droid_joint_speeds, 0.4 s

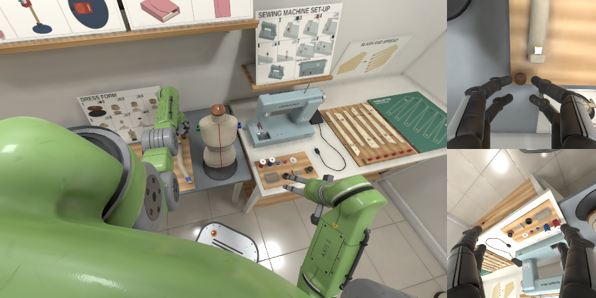R joints -5 -56 71 115 127 137 42, 371 -180 1029, 38 0 -93, 0 100 0, 126, tips 18 -74 147, 18 74 147, -18 74 147, -18 -74 147. L joints 33 21 49 15 32 -102 -55, 527 488 847, 0 0 -100, -59 81 0, 30, tips 19 23 146, 18 -22 146, -18 -22 147, -18 22 147. Torso joints 757. Base. Camera 95 28 1588, 48 21 -85, 40 -92 0

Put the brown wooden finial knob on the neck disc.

[0.00, -0.06, 0.09, -0.03, 0.01, -0.01, 0.01, 0.00, 0.000, 0.000, 0.000, 0.000, 0.000, 0.000, 0.000, 0.000, 0.000, 0.000, 0.000, 0.000, -0.02, 0.19, -0.44, 0.04, -0.12, 0.28, -0.11, 0.77, 0.000, 0.000, 0.000, 0.000, 0.000, 0.000, 0.000, 0.000, 0.000, 0.000, 0.000, 0.000, -0.009, 0.000, 0.000, 0.000]
